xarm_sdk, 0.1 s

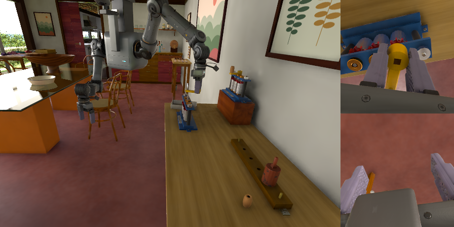R 461 42 783, 0 0 -100, 0 -100 0, 94. L 184 694 1028, 0 0 -100, 99 12 0, 29. Base. Camera 1135 1007 1303, -82 -42 -40, -47 88 4
right.set_servo_cartesian([461.2, 42.1, 783.5, 180.0, 0.0, 0.0])
right.set_gripper_position(850)
left.set_servo_cartesian([184.5, 694.3, 1028.2, 179.9, -0.2, 97.0])
left.set_gripper_position(258)
base.move(0.0, 0.0, 0.0)

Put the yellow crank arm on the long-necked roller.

right.set_servo_cartesian([461.2, 42.2, 783.5, 180.0, 0.0, 0.0])
left.set_servo_cartesian([171.3, 662.0, 1035.6, 180.1, 0.2, 114.4])
left.set_gripper_position(151)
base.move(0.0, 0.1, 0.0)
